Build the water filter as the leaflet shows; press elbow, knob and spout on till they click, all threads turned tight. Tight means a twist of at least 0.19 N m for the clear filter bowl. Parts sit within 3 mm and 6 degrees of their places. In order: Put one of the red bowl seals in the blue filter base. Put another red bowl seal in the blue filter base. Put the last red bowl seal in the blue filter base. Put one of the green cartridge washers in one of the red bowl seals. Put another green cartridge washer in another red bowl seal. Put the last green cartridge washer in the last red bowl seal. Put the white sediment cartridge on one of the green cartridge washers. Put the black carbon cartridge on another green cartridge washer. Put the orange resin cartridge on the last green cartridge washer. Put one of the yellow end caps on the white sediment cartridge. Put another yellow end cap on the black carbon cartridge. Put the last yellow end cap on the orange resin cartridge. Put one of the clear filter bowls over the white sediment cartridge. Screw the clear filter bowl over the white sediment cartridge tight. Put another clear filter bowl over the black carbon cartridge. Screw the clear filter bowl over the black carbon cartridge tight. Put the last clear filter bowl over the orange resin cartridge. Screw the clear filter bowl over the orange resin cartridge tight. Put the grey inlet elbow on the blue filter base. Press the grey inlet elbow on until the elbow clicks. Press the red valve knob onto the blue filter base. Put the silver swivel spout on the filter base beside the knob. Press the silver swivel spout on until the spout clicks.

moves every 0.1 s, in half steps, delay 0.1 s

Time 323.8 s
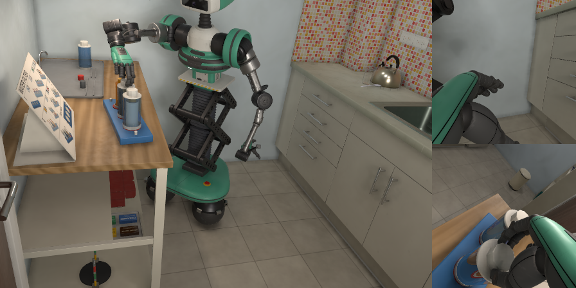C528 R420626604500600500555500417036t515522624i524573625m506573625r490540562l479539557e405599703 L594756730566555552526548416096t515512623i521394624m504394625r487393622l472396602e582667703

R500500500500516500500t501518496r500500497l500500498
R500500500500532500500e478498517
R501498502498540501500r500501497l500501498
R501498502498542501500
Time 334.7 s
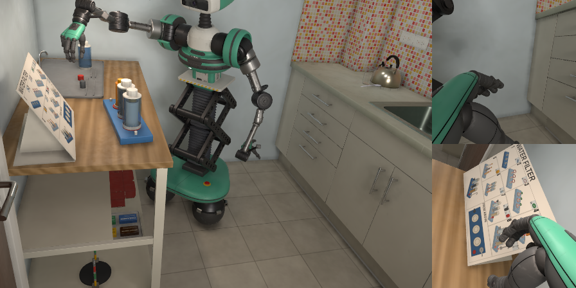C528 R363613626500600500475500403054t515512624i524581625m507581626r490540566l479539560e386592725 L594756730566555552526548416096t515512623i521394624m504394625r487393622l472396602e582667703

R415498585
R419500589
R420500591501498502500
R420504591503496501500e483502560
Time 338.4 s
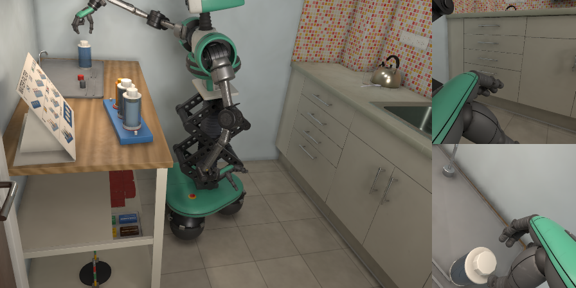C528 R328619774500600500416500446054t515512624i524581625m507581626r490540566l479539560e423598807 L564756640583555491460548422096t515512623i521394624m504394625r487393622l472396602e536667629

R497526499500498500500
R494550501500496500500
R495546503
hold
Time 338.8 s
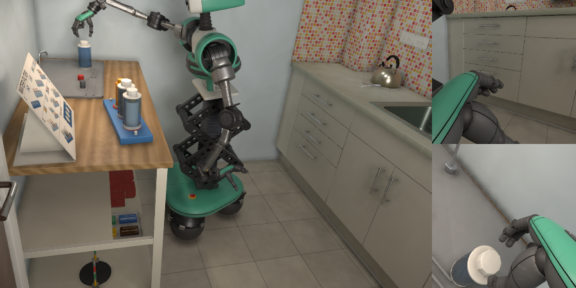C528 R327625773500600500417500445054t515512624i524581625m507581626r490540566l479539560e423600807 L564756640583555491460548422096t515512623i521394624m504394625r487393622l472396602e536667629

R500500500
hold
hold
R500512500
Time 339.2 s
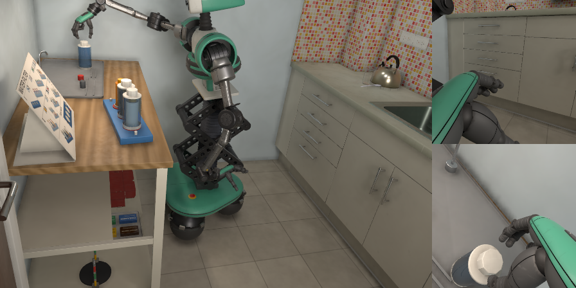C528 R327626773500600500417500445054t515512624i524581625m507581626r490540566l479539560e423601807 L564756640583555491460548422096t515512623i521394624m504394625r487393622l472396602e536667629

R498524501500498500500t500503500i500497500m500497500
R499538503t500505500i500495500m500494500
R500542500t500505500i500495500
R502532499t500505500i500495500m500494500
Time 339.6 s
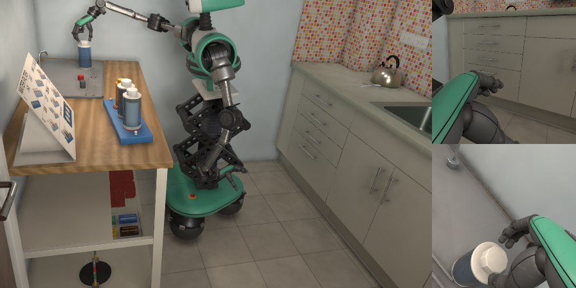C528 R327631774500600500417500444047t515515624i524578625m507577626r490540566l479539560e423602808 L564756640583555491460548422096t515512623i521394624m504394625r487393622l472396602e536667629

Rt500504500i500495500m500494500
Rt500504500i500495500m500494500
R500498500t500499500i500495500m500499499
Rt500501500i499500500m500498499
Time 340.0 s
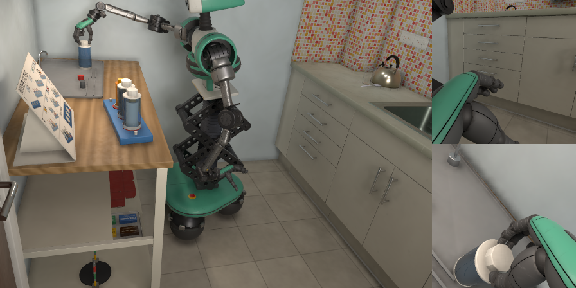C528 R327634774500600500417500444039t515518625i524573625m507572626r490540566l479539560e424604809 L564756640583555491460548422096t515512623i521394624m504394625r487393622l472396602e536667629

Rt500509498i500497499m499495498r500500499l500500499
Rt501518497i499494499m499492498r500500497l501500497
Rt501520496i499492498m499490497
Ri499492498r500500497l501501497
R503486496t502520496i499490498m500489497r500500497l501501497
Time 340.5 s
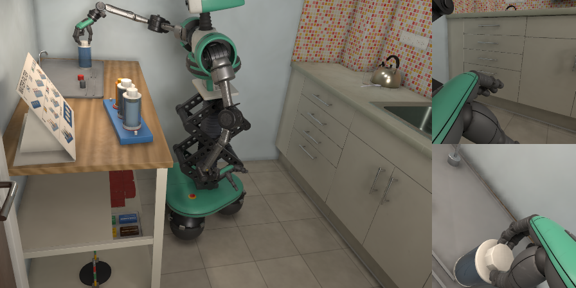C528 R327634774500600500417500444036t515520624i523572625m506571625r490540563l479539557e424604809 L564756640583555491460548422096t515512623i521394624m504394625r487393622l472396602e536667629

R508466491
R520440475498496501500t502522495i499490498m500489497r500500497l500500498
R541424454498492501500r500500497l500500498
R554414437500490500500t501522495l500500498e506472506
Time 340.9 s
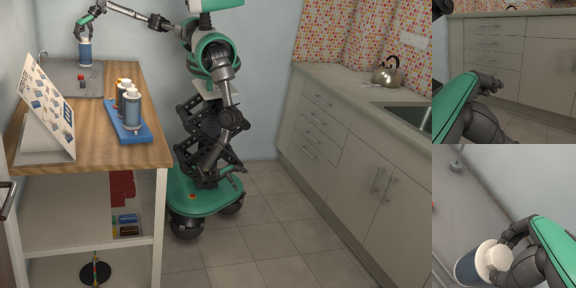C528 R328629772500600500418500443036t515520624i523572625m506571625r490540560l479540554e424602809 L564756640583555491460548422096t515512623i521394624m504394625r487393622l472396602e536667629

R560412432500492500500i499489498r500501498l500501498e505466504
R559414430500492500500
R559418430500490500500
R560422427499490498500r499501499l500501499
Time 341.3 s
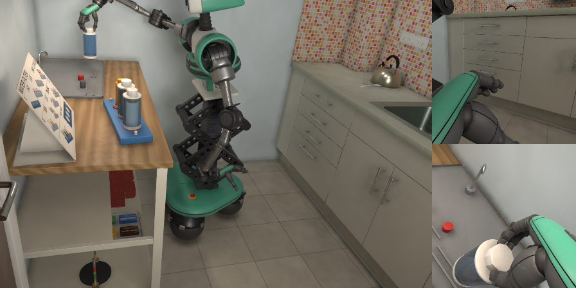C528 R341610757499600500422499438036t515520624i524572625m506571626r491541558l479541552e425597810 L564756640583555491460548422096t515512623i521394624m504394625r487393622l472396602e536667629

R565428424499490498500
R568438418499490498500
R574448415500488500500r500501499
R576462411500486500500
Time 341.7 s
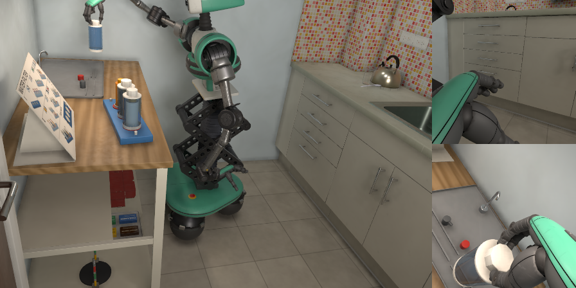C528 R354597741500600500426500432036t515520624i524572625m506571626r490542557l478542551e423592807 L564756640583555491460548422096t515512623i521394624m504394625r487393622l472396602e536667629

R577472408500486500500e490480478
R577484408499488498500e488484475
R579490407499488498500e489482472
R579496407499486498500
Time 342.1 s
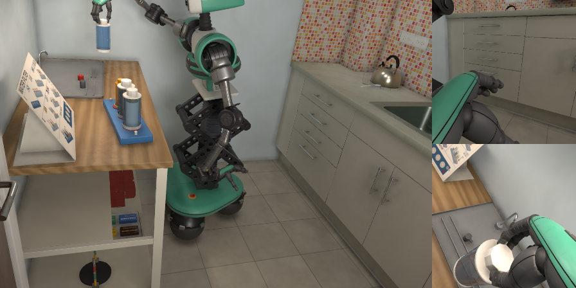C528 R369592723500600500433500426036t515520624i524572625m506571626r490542556l478542551e421589802 L564756640583555491460548422096t515512623i521394624m504394625r487393622l472396602e536667629

R579496405500486500500
R580500406500486500500
R580498406500488500500
R579498407497488499500e482482448
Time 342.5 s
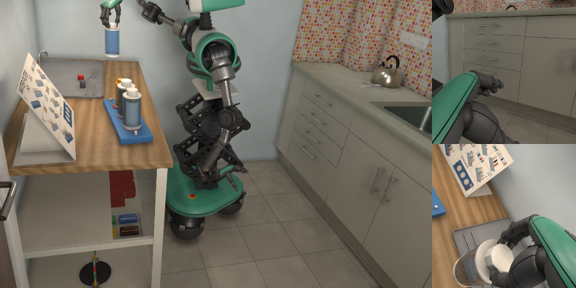C528 R384592704500600501440500420036t515520624i524572625m506571626r490542556l478542551e418586794 L564756640583555491460548422096t515512623i521394624m504394625r487393622l472396602e536667629

R580498406497486499500e487478441
R572498416500488500500e489480444
R557498434500490500500e492484449
R535498460e496490468
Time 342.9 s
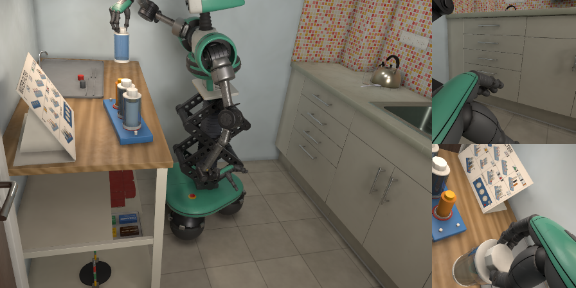C528 R399592686499600501447500415036t515520624i524572625m506571626r490542556l478542551e415583783 L564756640583555491460548422096t515512623i521394624m504394625r487393622l472396602e536667629

R515500482e499498489
hold
hold
hold
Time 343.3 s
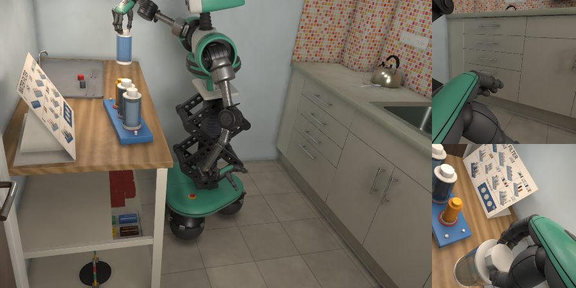C528 R402592682500600500448500415036t515520624i524572625m506571626r490542556l478542551e414581779 L564756640583555491460548422096t515512623i521394624m504394625r487393622l472396602e536667629

B500500501
B500499508
B500499522
B500498540
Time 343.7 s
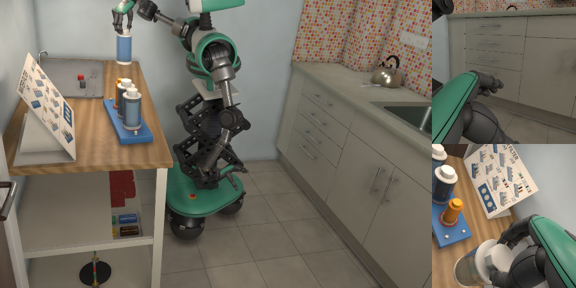C528 R402592681500600500449500414036t515520624i524572625m506571626r490542556l478542551e414581778 L565756640583555492461548422096t515512623i521394624m504394625r487393622l472396602e537667629

B500497555
B500496566
B500495573
B500495576
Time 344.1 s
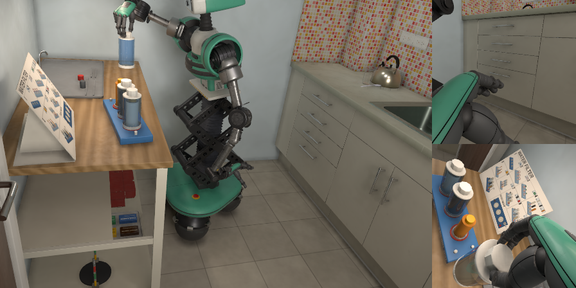C528 R409592666500600500463500407036t515520624i524571625m506571626r490542556l478542551e406581765 L575756651584555505473548417096t515512623i521394624m504394625r487393622l472396602e548667635

B500495575
B500496568
B500497558
B500498545
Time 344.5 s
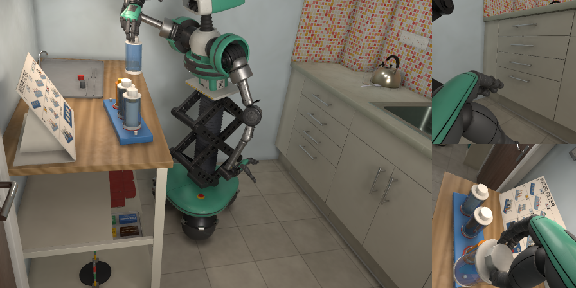C528 R420592648500600500482500402036t515520624i524572625m506571626r490542556l478542551e398581744 L587756666581555522490548413096t515512623i521394624m504394625r487393622l472396602e563667645

B500498530
hold
hold
hold
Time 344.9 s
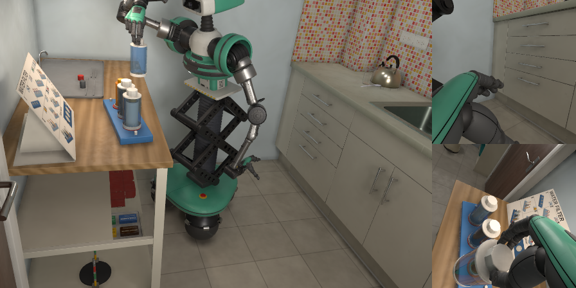C528 R426592642500600500490500401036t515520624i524572625m506571626r490542556l478542551e395581734 L590756673579555527497548413096t515512623i521394624m504394625r487393622l472396602e570667651

hold
R495498496
R469498474
R438500450
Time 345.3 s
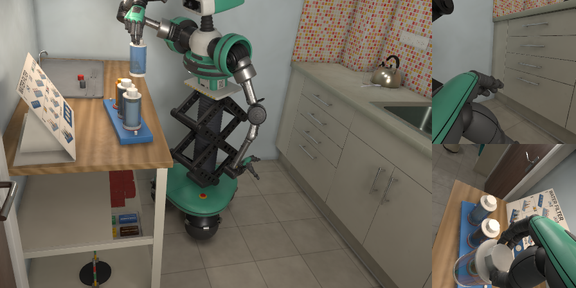C528 R425592642500600500489500401036t515520624i524571625m506571626r490542556l478542551e395581734 L590756672579555527497548413096t515512623i521394624m504394625r487393622l472396602e569667651

R420500435
R421500437
R450498460
R481498483
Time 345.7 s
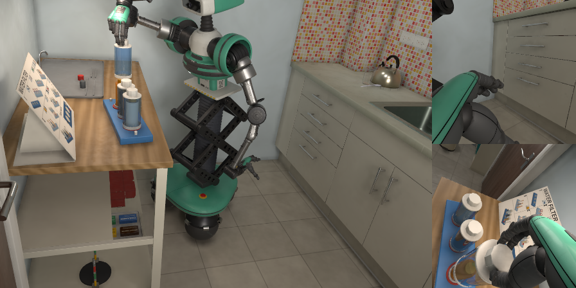C528 R410592630500600500490500401036t515520624i524571625m506571626r490542556l478542551e397583727 L590756672579555527497548413096t515512623i521394624m504394625r487393622l472396602e569667651

hold
hold
hold
R503514501501502502500t500522495r500501499
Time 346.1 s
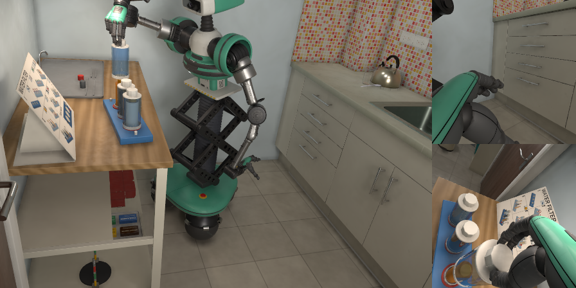C528 R409592629500600500490500401036t515520624i524571625m506571626r490542556l478542551e398583726 L590756672579555527497548413096t515512623i521394624m504394625r487393622l472396602e569667651

R506532503e494504510
R506554503501500502500
R504566503
R501578502
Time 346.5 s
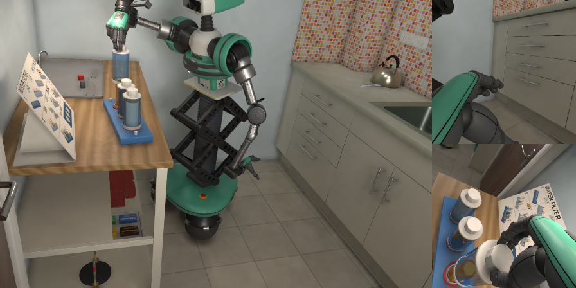C528 R410598629499600500489500401036t514520624i524571625m506571626r490543556l478542551e396584728 L590756672579555527497548413096t515512623i521394624m504394625r487393622l472396602e569667651

R500582500
R500582500
R501580502
R501558502t503522495i498489497m500489497
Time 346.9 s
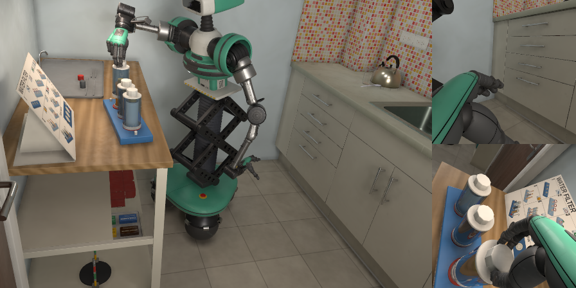C528 R410617629499600501489500401036t513520624i524571625m506571626r490543556l478542551e394593730 L590756672579555527497548413096t515512623i521394624m504394625r487393622l472396602e569667651

R500534500e497510506
R500518500
R500516500
hold
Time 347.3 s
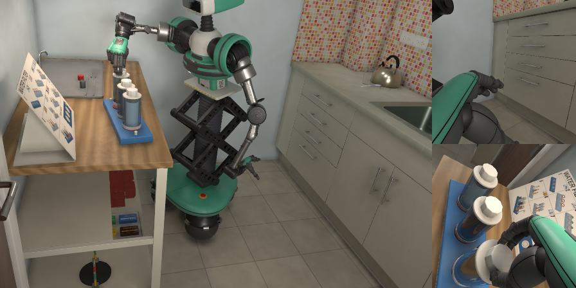C528 R410624629499600501489500401036t514520624i523571625m506571626r490543556l478542551e393596732 L590756672579555527497548413096t515512623i521394624m504394625r487393622l472396602e569667651

hold
hold
R500502500500540500500
R501502502499580498500t501521495i499490498m500490497
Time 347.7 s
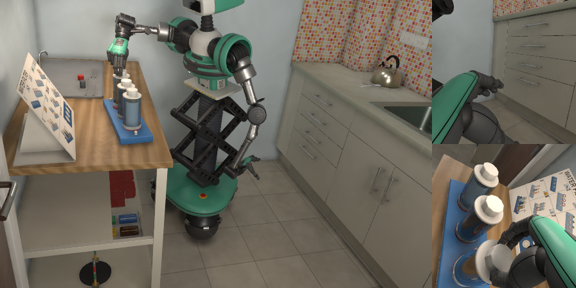C528 R410625629499600501488500401036t515520624i523571625m506570626r490543556l478542551e393597732 L590756672579555527497548413096t515512623i521394624m504394625r487393622l472396602e569667651

R503500501497604499500
R502498503498606501500t501517496i499487497m500488496e525464447
R502498503500608500500
R500498504500608500500
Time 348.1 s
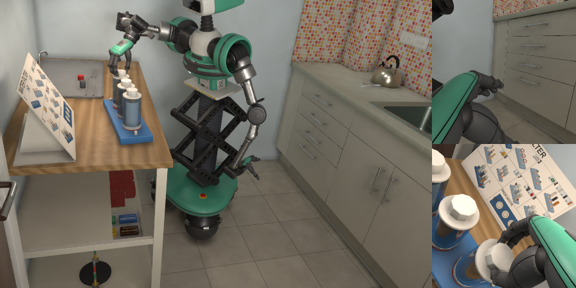C528 R409625629499600500427500431036t514521624i524573625m506572626r490543556l478542551e395592726 L590756672579555527497548413096t515512623i521394624m504394625r487393622l472396602e569667651

R502498503500608500500i498488497e553462422
R502500503501600502500t501513497i498491498m500492497e560442432
R502496503499566503500t500505499i499497499m500497499e546446456
R500494504t499500500i500501500m500501500e524464486
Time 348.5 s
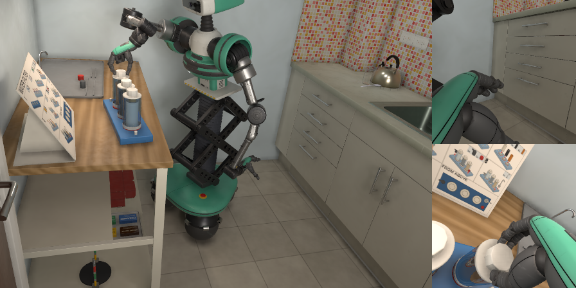C528 R410625629499600500400499495036t515520624i523572625m507571626r490543556l478542551e405584711 L590756672579555527497548413096t515512623i521394624m504394625r487393622l472396602e569666651

R500494504t500499500i500502500m500502500e507482501
R500494504502490499500t500499500i500502500m500502500e500484509
R501498502502456499500t500499500i500503500m500503500
R499498498503416501500t500495500i500505500m500507500r500499501l500499501
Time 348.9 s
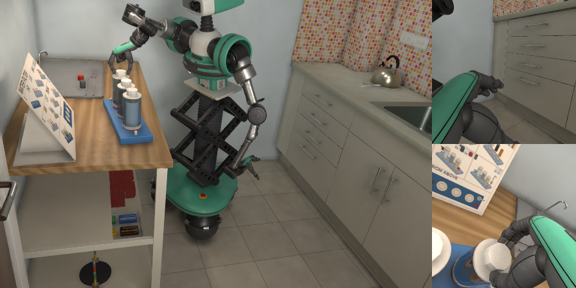C528 R410624630499600501400499495040t515519624i524575625m507574626r490543556l478542551e408579710 L590756672579555527497548413096t515512623i521394624m504394625r487393622l472396602e570667651

R498498501501394502500i500505500r500499502l501498503
R498498501500390500500i500503500r500498506l500498505
R500498500502390499500m500501499r500499504
R501500497502388499500i500499500r500497504
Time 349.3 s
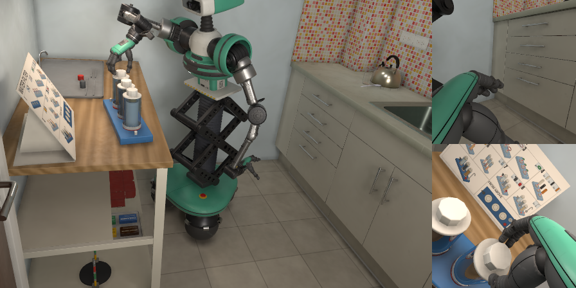C528 R410624630499600501427500432051t515514624i524580625m507580626r490541560l478539555e399582723 L590756672579555527497548413096t515512623i521394624m504394625r487393622l472396602e570667651

R499500498500388500500r500499505l501500502e473542550
R497500499499390498500
R498498501501390497500l501500502
R500500500502390499500l500500502
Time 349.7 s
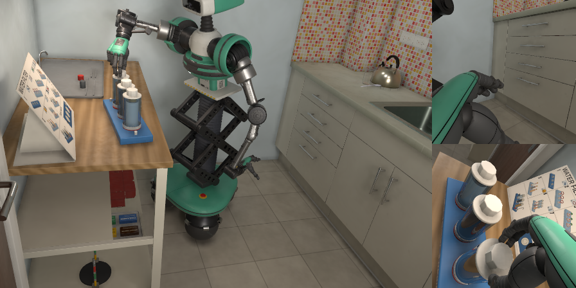C528 R410624629499600501495501400050t515514624i524579625m507580625r490540565l479539557e393590733 L590756672579555527497548413096t515512623i521394624m504394625r487393622l472396602e570667651

R501502497502390499500r500500501
R501502497502390499500e519528441
R502502499502388499500l500500501
R503500501500388500500t500503500i500497500m500497500
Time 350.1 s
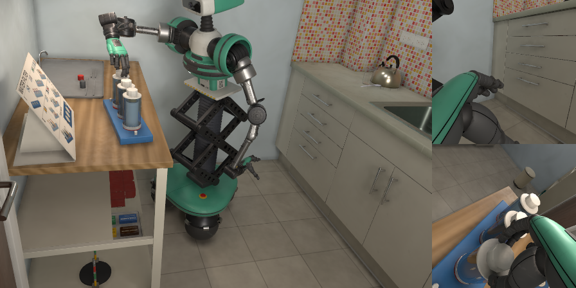C528 R410624629499600501565502424050t515514624i524579625m507580625r490540566l479539559e394598726 L590756672579555527497548413096t515512623i521394624m504394625r487393622l472396602e570667651

R503504501502390499500t500509500i500492500m500492500
R503500501502396499500t500512500i500488500m500488500
R503500501503432501500t500501500i500499500m500498500
R503498501501472502500t500505499i500500499m499499499r500500499l501500499
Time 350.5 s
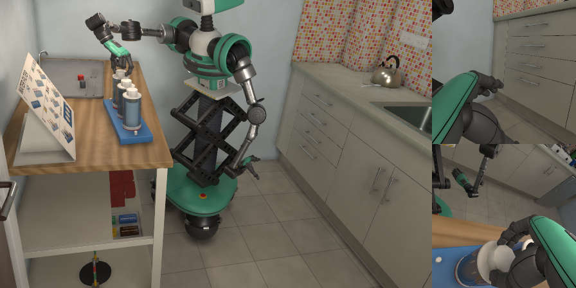C528 R410624629500600500599500487037t515519625i524571625m507573626r490540566l478539560e405597707 L590756672579555527497548413096t515512623i521394624m504394625r487393622l472396602e569667651

Rt500515497i499497499m499498498r500500497l501500497
Rt501520496i499493499m499493498
Rr500500497
Rt501519496i499492499m500490498r500500497l500500498
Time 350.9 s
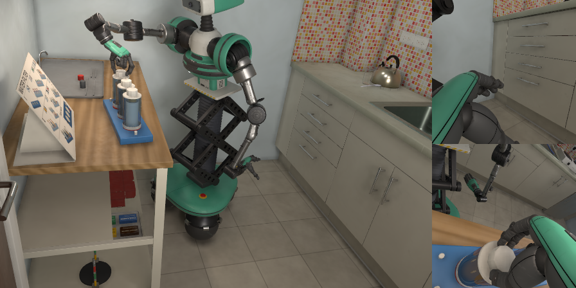C528 R410624629500600500600500492036t515521624i523570625m506573625r490540563l479539557e409596703 L590756672579555527497548413096t515512623i521394624m504394625r487393622l472396602e569667651

Rr500500497l501500498
R502498499499522503500m500491498r500500497l501501498e477500524
R503498498499558503500r500500497l500501498
R503498498498588501500
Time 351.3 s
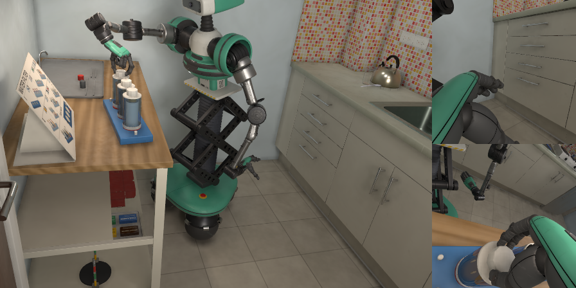C528 R410624629499600501599501483035t516520625i523569625m506572625r491540560l479540554e408596704 L590756672579555527497548413096t515512623i521394624m504394625r487393622l472396602e569667651

R503498496497600499500t500514497i500497499m500495499r500501497l500500498e440510598
R503496496497602499500l500501498
R502496495497602502500
R503496494496600500500t500515497i499495499m500493498r499501499l500501499
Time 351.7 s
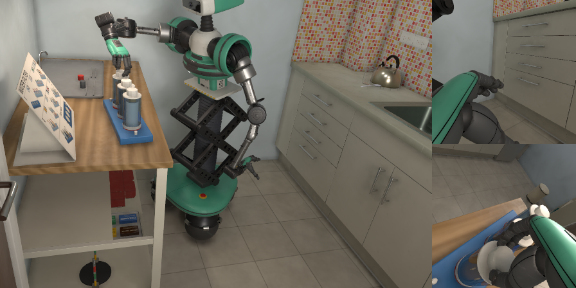C528 R411625629499600501566502425036t515520625i524570625m506572625r491541557l479541552e396598722 L590756673579555527497548413096t515512623i521394624m504394625r487393622l472396602e569667651

R502496495497600499500t501517497l500501499e488462548
R502496495497600499500t501519496i499494499m500492498r499502499
R501494493497602499500t501520495m500491497
R501494493497602499500i499493498
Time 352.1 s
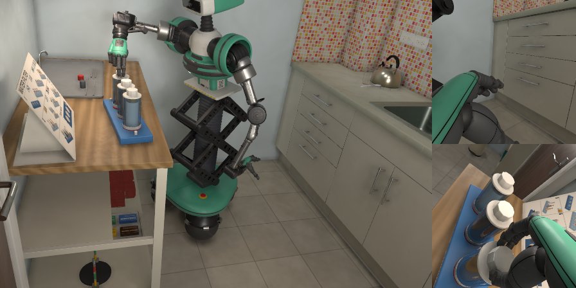C528 R411625628499600501511501401035t515520625i524570625m506572625r490542556l478542551e393592732 L590756673579555527497548413096t515512623i521394624m504394625r487393622l472396602e570667651

R501494493497602499500e522450469
R501494493498602501500
R499494494498602501500
R497494495500602500500t504520496i499495499e543466430
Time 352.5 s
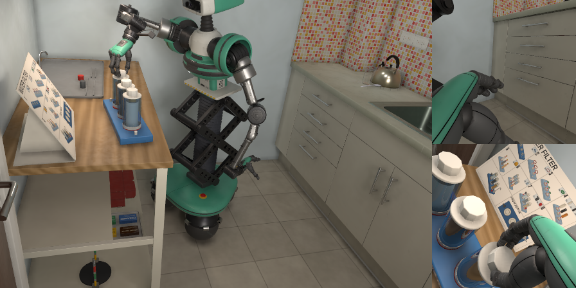C528 R411625628499600500438500422035t513520624i524569625m506572625r490542556l478542551e397583728 L590756672579555527497548413096t515512623i521394624m504394625r487393622l472396602e569667651

R497494495500602500500
R498494497500602500500
R496496497498604501500
R497496499501582502500t502510498i500497499m500495498e550498435
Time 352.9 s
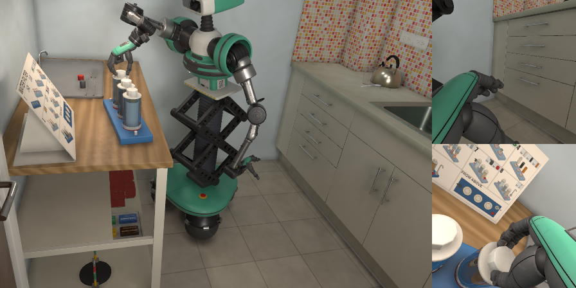C528 R410625627500600500402500479035t514521624i523569625m506573625r490542556l478542551e405579714 L590756672579555527497548413096t515512623i521394624m504394625r487393622l472396602e569667651

R499498498501544502500t500499500i500499500m500499500
Ri500501500m500501500
R500498500502500499500t501498500i500502500m500501500
R503498501502478499500t501498500i500503500m500502500
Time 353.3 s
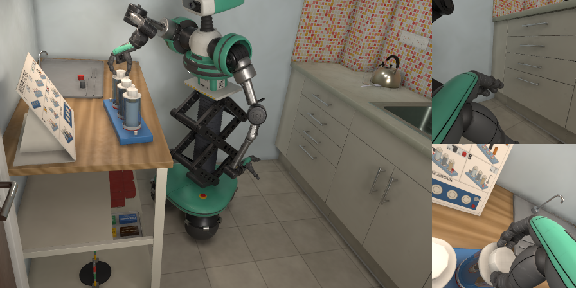C528 R409625627499600499400499507038t513518625i523570625m506574626r490542556l478542551e411579706 L590756672579555527497548413096t515512623i521394624m504394625r487393622l472396602e570667651

R504500500502442499500t501497500i500503500m500502500
R504500500503412501500t501495500i500507500m500506500r500500503l501498502e452500566
R502500503503400501500t501496500m500505500r500499504l500499503
R503498505503400501500t501498500i500505500m500503500r500498507l501498506
